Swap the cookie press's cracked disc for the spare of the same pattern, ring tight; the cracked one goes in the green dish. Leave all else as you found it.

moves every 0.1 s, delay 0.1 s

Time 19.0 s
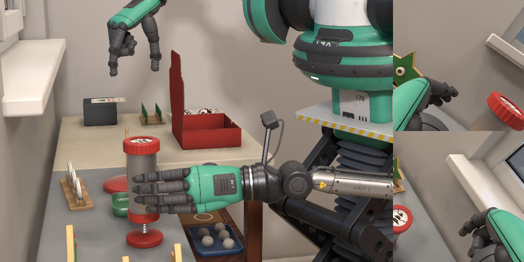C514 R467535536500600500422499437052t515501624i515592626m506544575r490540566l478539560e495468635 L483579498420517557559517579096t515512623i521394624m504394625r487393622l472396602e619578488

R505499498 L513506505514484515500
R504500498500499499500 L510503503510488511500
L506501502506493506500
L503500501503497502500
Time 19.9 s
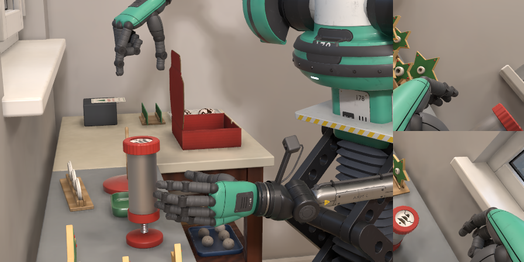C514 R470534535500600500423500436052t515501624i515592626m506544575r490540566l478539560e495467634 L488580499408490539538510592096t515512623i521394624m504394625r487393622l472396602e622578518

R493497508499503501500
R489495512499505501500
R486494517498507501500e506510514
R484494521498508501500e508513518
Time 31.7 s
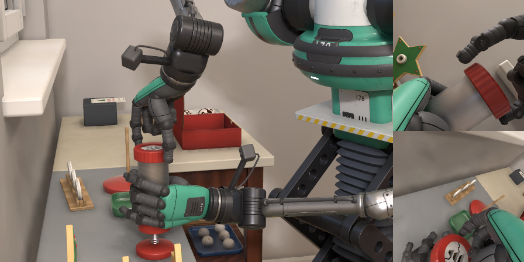C514 R478564494500600501439500580050t515502624i515592625m506544575r490540566l479539560e487487552 L468580499410481538537509592006t522474626i525444622m506462604r490464601l472425610e595574476

hold
hold
R501499501
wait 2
Rt500501500i500498500
R500500500500499500500t500506500i500492500
R500501500500498500500t500512500i500487500
R500501501500497500500t500512500i500487500
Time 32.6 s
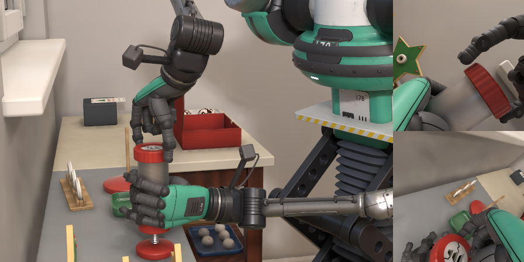C514 R479564494500600501439500579045t515506624i515587625m506544575r490540566l479539560e487487552 L468580499410481538537509592006t522474626i525444622m506462604r490464601l472425610e595575476

R500500501500497500500t500511500i500499500
R501500500500495500500t500515499i501484499m500500498r500500499l500500499e500496501
R501500500500493500500t501532494i503467493m500500497r500500497l500500497e501494502
R501500501500488500500t503544487i506453485m500500497
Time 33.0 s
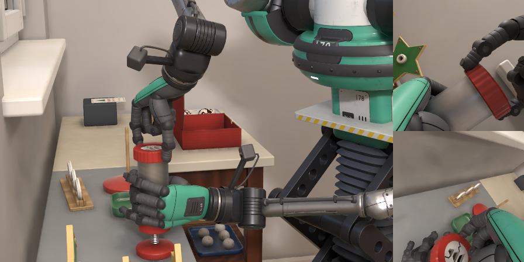C514 R479564494500600501434500575038t516511625i515584625m506544574r490540565l479539559e487487552 L468580499410481538537510592006t522474626i525444622m506462604r490464601l472425610e595574476

R500500501500483500500t502544487m500500497r500500497l501500497
R500500501500476500500t500545486i508453484m500500497r500500497l501501498 L500499501
R500500500500469500500m500500497l501501498e490495519
R500500500500459500500t495544486m500500497r500500497l500500498
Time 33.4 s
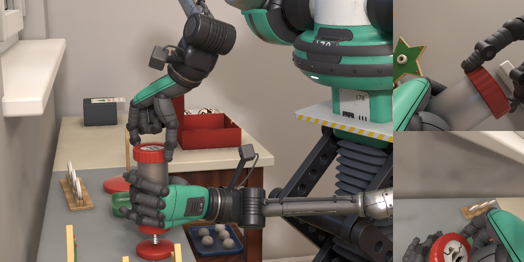C514 R479564494500600500415500552036t521513625i513583625m506544570r490540562l479540555e485483556 L468580499409481538537509593006t522474626i525444622m506462603r490464601l472425610e595574477

R500501500500451499500
R500501501500448499500m500500497r500501497l500500498
R500501501500447500500e486494544
R501501501499447499500m501500497r500501498l500501498
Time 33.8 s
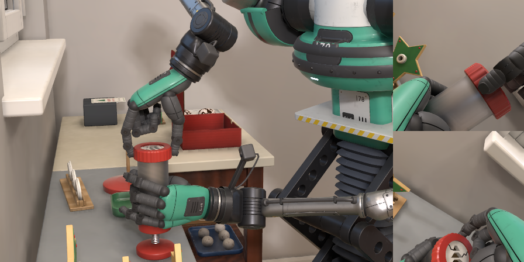C514 R479564494500600500401500483036t513513624i516584625m506544566r490540559l479540553e479481570 L468580500410481538537510592006t522474626i525444622m506463603r490464600l472425610e595575476

R501501501500447499500e490501545
R501501500500447499500t506543487m500501498r499501498l500501499
R501501500500449498500e495505535
R501502501500456498500
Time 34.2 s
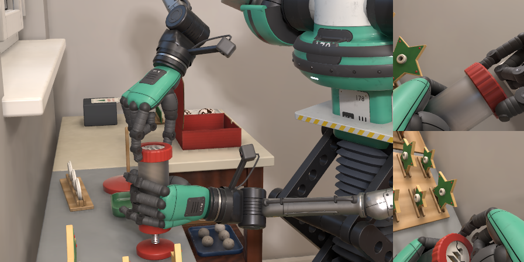C514 R479564494499600501443500418036t512513624i516584625m507544564r490541557l478541552e475480588 L468580500410481538537510592006t522474626i525444622m506463603r490464600l472425610e596575476

R501502501499464498500m500500499r500502499l500501499e499502514
R501502500499467498500e497509509
R501501499500468499500e491528512
R501501499500468499500
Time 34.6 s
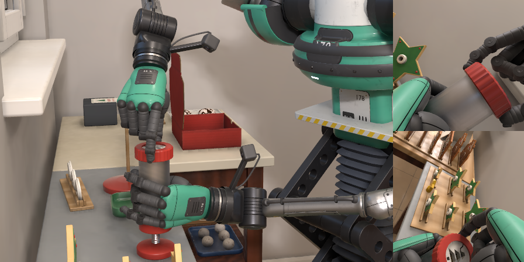C514 R479564494499600500495500400036t512513624i516584625m506545563r490543556l478542551e473482596 L469580499410481538537509592005t522474626i525444622m506463603r490464600l472425610e596574476

R500502500500467498500t507543486
R501501500500463498500
R502501499501457499500
R502501499501453499500
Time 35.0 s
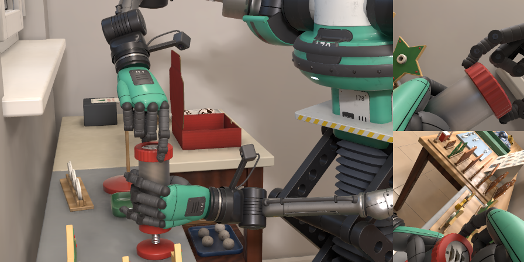C514 R478564494499600500545500411036t514513624i516583625m506545563r490543555l478542551e470497597 L468580500410481538537510592005t522474626i525444622m506463603r490464600l472425610e596575476

R502501499501449498500e501519461
R502501500501447498500
R503500499501447498500e510509448
R503500499501447499500
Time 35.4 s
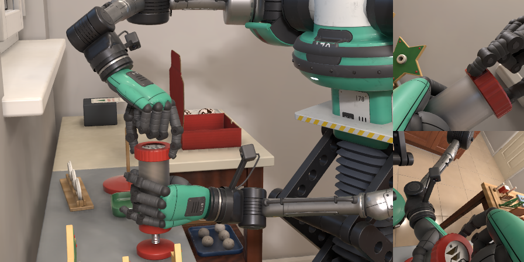C514 R478564494499600499594500466037t515512624i516583625m506545563r490543556l478542551e470506582 L468580500410481538537510592005t522474626i525444622m506463603r490465600l472425610e596575476

R502500500501447499500e519502446
R502500500501450499500
R502499500502457500500
R502499500502469500500
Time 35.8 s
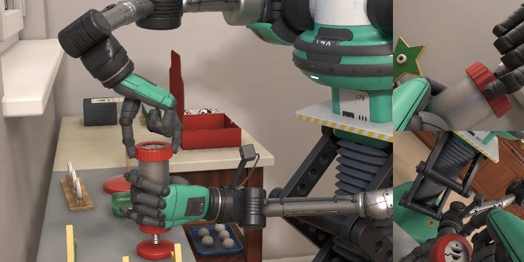C514 R478564494501600499592500540036t516512624i516583625m506545563r490543556l478542551e477507561 L468580500410481538537510592006t522474626i525444622m506463603r490465600l472425610e595574476

R502499501501485500500
hold
R501499501501499500500
hold
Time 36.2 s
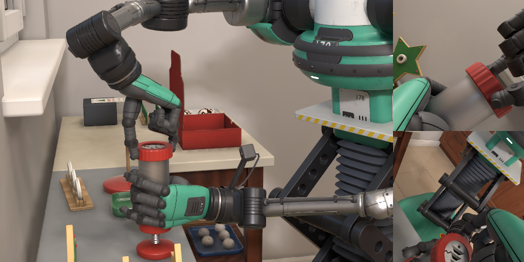C514 R478564494500600499582500557036t516512624i516583625m506545563r490543556l478542550e481508555 L468580500410481538537510592006t522474626i525444622m506463603r490465600l472425610e595574476

hold
R501499500500501500500t502528495i502470495
R501500501500502500500t500505500i500495500
R501500501500503500500t500499500i500501500
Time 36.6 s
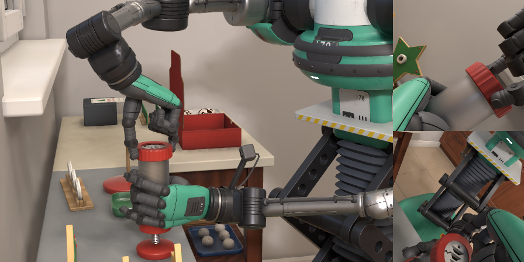C514 R478564494500600500582500557037t516512624i516583625m506545563r490543556l478542550e481508555 L468580500410481538537510592006t522474626i525444622m506463603r490465600l472425610e595574476

R501500501501504500500t500499500i500502500e499497502
R501500500500507500500t501500500i500502500
R500499500500512500500t501499500i500503500
R500499501500520500500t501493499i500507500m500499503r500498502l500499502
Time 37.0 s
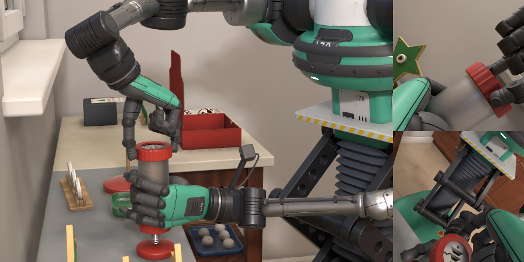C514 R479564494500600500587500550042t515508624i516585625m506545563r490543556l478542551e480507556 L468580500410481538537510592006t522474626i525444622m506463603r490465600l472425610e595575476

R500500501500530500500t501490499i500509500m500499506r500499504l500499503
R500500501500541500500t500492500i500505500r500498507l501498506e484499538
R500500501500549500500t499498500i499500500m500500506l501499503
R500500501499553500500t499502500m500500506r500499503e484495554
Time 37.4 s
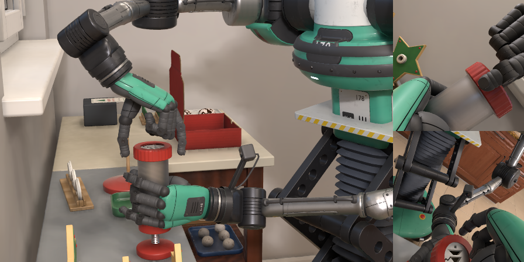C514 R478564494500600501600500501055t516499624i516593625m506544568r490541561l478540555e475507566 L468580499410481538537509592006t522474626i525444622m506463603r490465600l472425610e595575476

R501500501499555500500t499503500r500500502l500500502
R501499501499555500500m500500503r500500502e493487553
R501499501499553500500r500500502
R501498501499548500500r500500502l500500502e501477534
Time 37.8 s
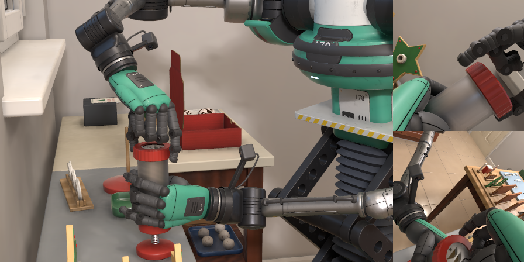C514 R478564494500600501570501428051t515502624i515592625m506543574r490541564l478540557e470504588 L468580500410481538537510592006t522474626i525444622m506463603r490465600l472425610e595574476

R500499501499543501500e504469520
R500500500499540501500
R500499500499536501500l501499501
R501499501500532500500
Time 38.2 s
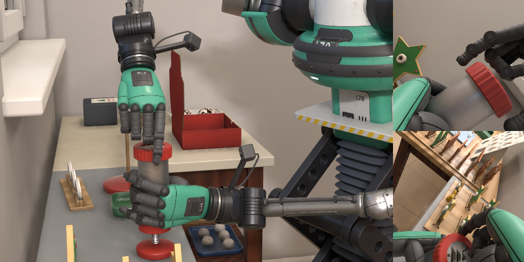C514 R478564494500600500514500401051t515502624i515592625m506543574r490541565l478540559e471492598 L468580500410481538537510592006t522474626i525444622m506463603r490465600l472425610e595575476

R501499501500531500500e505483495
R501500500500533500500
R500499500500537501500
R499499500500540501500
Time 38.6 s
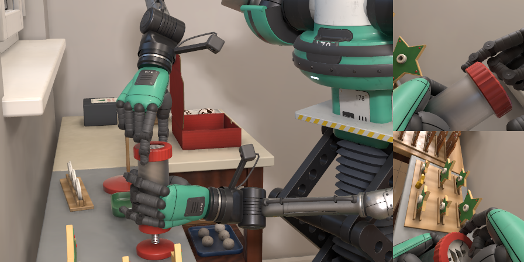C514 R478564495501600500466500406051t515502624i515592625m506543574r490541566l479539560e473483596 L468580500410481538537509592005t522474626i525444622m506463603r490465600l472425610e595574476

R499499499500546501500e503495471
R500499499501551501500
R500498499501554502500e509497452
R500499500501555501500
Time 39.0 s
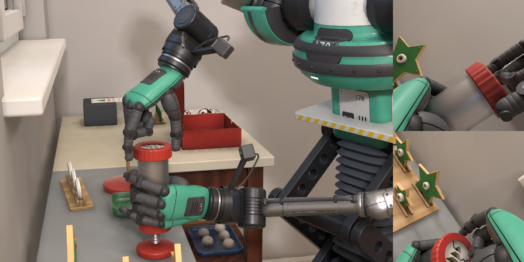C514 R478564494500600500413500450051t515502624i515592625m506543574r490541566l479539560e474482585 L468580500410481538537510592005t522474626i525444622m506463603r490465600l472425610e595575476

R501500500501555501500e513504453
R501499500501554501500
R502499500501554501500
R502500501501553500500e513515466
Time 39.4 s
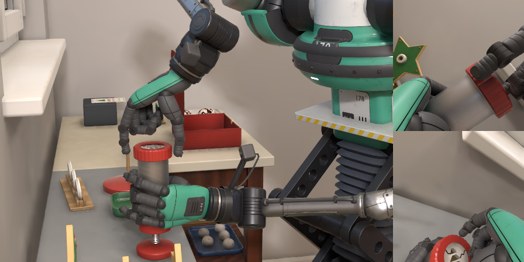C514 R478564494499600499404500528051t515502624i515592625m506543574r490541566l479539560e480484565 L468580500410481538537509592005t522474626i525444622m506463603r490465600l472425610e595575476

R502500500501546500500
R501499500501535500500
R501500501500519499500
R501500501500506500500
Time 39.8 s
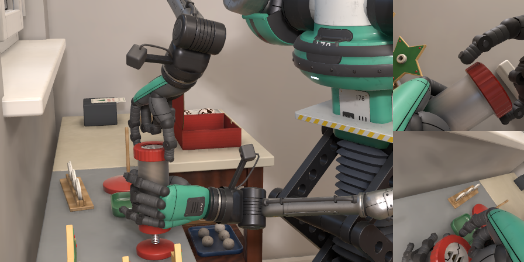C514 R478564494499600500438499578051t515502624i515592625m506543574r490541566l479539560e484490554 L468580500410481538537509592005t522474626i525444622m506463603r490465600l472425610e595575476

R501499501500501500500
hold
Rt500505500i500496500
R501500500500499500500t500507500i500491500
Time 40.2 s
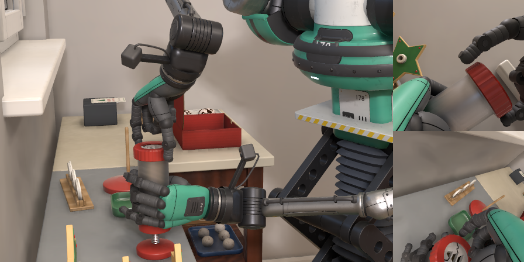C514 R478564495500600500440500580051t515502624i515592625m506543574r490541566l479539560e484491554 L468580500410481538537509592005t522474626i525444622m506463603r490465600l472425610e595575476

R501500500500498500500i500494500
R501499500500495500500t500506500i500494500
R501499500500492500500t500505500i500496500
R501500500500483500500t501508500i501492500
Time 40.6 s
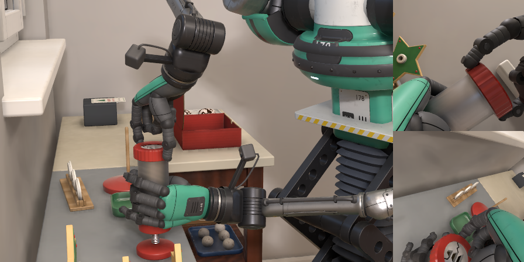C514 R478564494500600500435500576040t515509624i515584625m506543574r490541566l479539560e484491554 L468580500410481538537509592006t522474626i525444622m506463603r490465600l472425610e595575476

R500500501500471500500t501525497i503475496m500500498r500500498l500500498
R500500501500459499500t502540491i505460490m500500497r500500497e492484523
R500500501500450499500t502545488i505457487m500500497l501500497
R501500500500446500500t503543489i505458488m500500497r500500497e489483536
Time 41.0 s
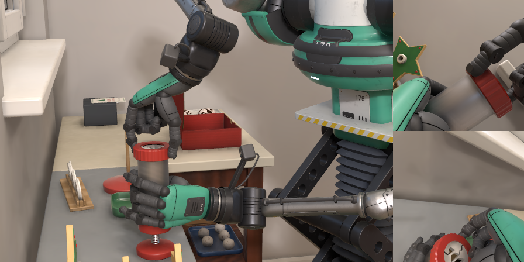C514 R478564494500600500407500537037t515511624i515582625m506544572r490541564l479539558e482486560 L468580500410481538537509592005t522474626i525444622m506463603r490465600l472425610e595575476

R501500500500446499500t502538491i505463491m500500497r500500497l501501497
R501500501500446499500t501531494i504469494m500500497
R501501500500445499500t503524496i498476496m500500497r500500497l500500498e488501548
R502501500500445499500t503517498i500482498m500500497l500500498e492500546
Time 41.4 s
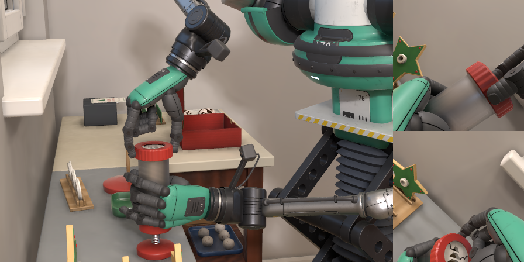C514 R478564494500600500410500457037t514511624i515583625m506544568r490541560l479540555e476482577 L468580500410481538537510592005t522474626i525444622m506463603r490465600l472425610e595574476

R502501501500447499500t502512499i501486499m500500497r500501497l500500498
R502501501499454499500t501509500i502488500m500500497l500501498e498501530
R501501501500462498500t501510499i502487499
R501501500500466498500t501516498i503480498m500501498r499501499l500501499
